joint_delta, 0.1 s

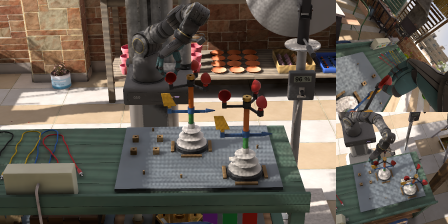R joints -51 53 -73 44 16 99 76, 546 113 1169, 0 2 -100, 23 -97 -2, 22, tips 13 21 104, 18 58 105, 3 53 105. Torso joints 586. Base. Camera 2282 190 1891, -89 -4 -45, -3 100 -3

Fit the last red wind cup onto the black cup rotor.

R521516495462509574580485t502512497i499490497m500494498 B500500500
